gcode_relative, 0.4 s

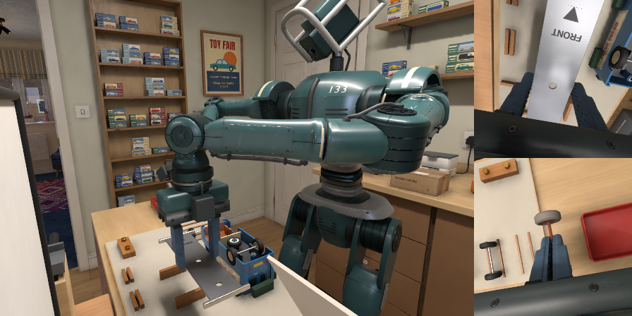R 380 -331 127, 50 -7 -87, -14 -99 0, 3. L 561 66 133, 0 3 -100, -99 13 0, 52. Base. Camera 773 432 390, -63 -75 -21, -76 64 -2

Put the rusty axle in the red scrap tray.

T1 G91 G1 X-10.7 Y-90.5 Z-22.8 A0.0 B0.0 C0.0 S0.0
T2 G91 G1 X0.0 Y0.0 Z0.0 A0.0 B0.0 C0.0 S11.8
